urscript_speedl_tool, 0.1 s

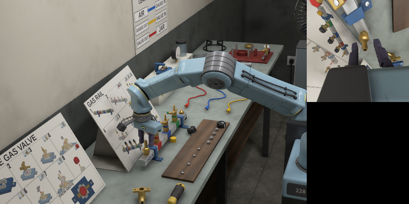R -80 827 1573, -3 100 1, 77 3 -63, 34. Base. Camera 925, -2 39 92, 100 5 0

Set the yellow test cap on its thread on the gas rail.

speedl(in_tool([0.156, -0.022, -0.173, 0.38, -0.19, 1.01]), a=5)
rq_move(134)
set_base([0.000, 0.000, 0.00])
